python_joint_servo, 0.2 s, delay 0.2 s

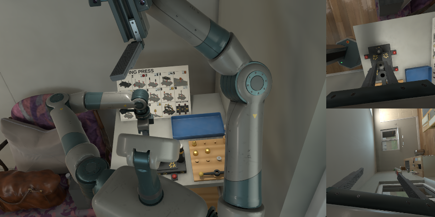R joints 144 -9 -47 63 51 87 53, -3 -5 1904, -93 -35 9, 0 -25 -97, 128. L joints 90 63 -89 127 -90 90 5, 476 323 1042, 1 -1 -100, 85 52 0, 28. Torso joints 782. Base. Camera -316 -307 2119, 63 41 -66, 49 -87 -7
right.servo_j([2.508, -0.148, -0.825, 1.101, 0.891, 1.510, 0.927])
right.gripper.move(0.128)
left.servo_j([1.576, 1.107, -1.560, 2.215, -1.567, 1.574, 0.085])
left.gripper.move(0.028)
torso.move(0.782)
base.move(0.000, 0.000, 0.000)

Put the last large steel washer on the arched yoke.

right.servo_j([2.507, -0.147, -0.825, 1.100, 0.891, 1.512, 0.929])
left.servo_j([1.551, 1.218, -1.603, 2.252, -1.611, 1.534, 0.019])
left.gripper.move(0.000)
